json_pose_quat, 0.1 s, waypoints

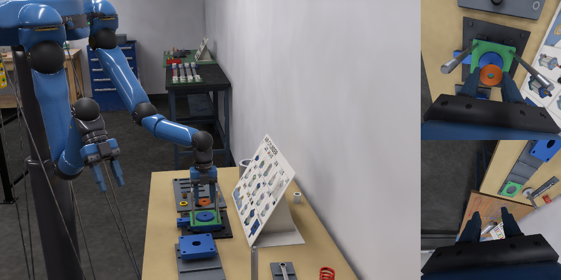R 382 -470 332, 40 -33 -86, 64 77 0, 43. L 550 -84 110, 0 0 -100, 95 30 0, 45. Base. Camera 903 -1527 843, -21 92 -32, 98 21 -3
{"right": {"position": [0.382, -0.470, 0.332], "rotation": [0.251, 0.329, 0.906, -0.089], "gripper": 0.043}, "left": {"position": [0.550, -0.084, 0.110], "rotation": [0.001, -0.593, -0.805, 0.002], "gripper": 0.045}, "base": [0.000, 0.000, 0.000]}

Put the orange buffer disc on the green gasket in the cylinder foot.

{"right": {"position": [0.382, -0.471, 0.332]}, "left": {"position": [0.551, -0.084, 0.086], "rotation": [-0.001, -0.592, -0.806, 0.001], "gripper": 0.030}}
